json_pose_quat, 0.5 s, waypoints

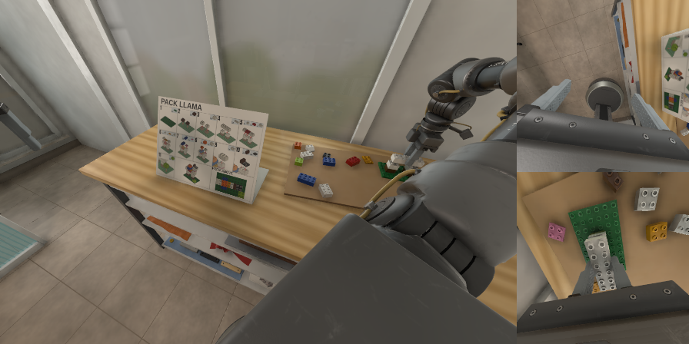R 153 -808 83, 0 0 -100, -54 84 0, 31. L 608 169 302, 0 0 -100, 0 -100 0, 110. Base. Head -39 43. Camera 115 -53 489, 57 -46 -68, -63 -78 0
{"right": {"position": [0.153, -0.808, 0.083], "rotation": [0.001, -0.279, 0.960, 0.000], "gripper": 0.031}, "left": {"position": [0.608, 0.169, 0.302], "rotation": [0.001, 1.000, 0.000, 0.002], "gripper": 0.110}, "base": [0.000, 0.000, 0.000], "head": [-0.683, 0.750]}

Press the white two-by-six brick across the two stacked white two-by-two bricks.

{"right": {"position": [0.153, -0.808, 0.077], "gripper": 0.000}, "head": [-0.680, 0.750]}
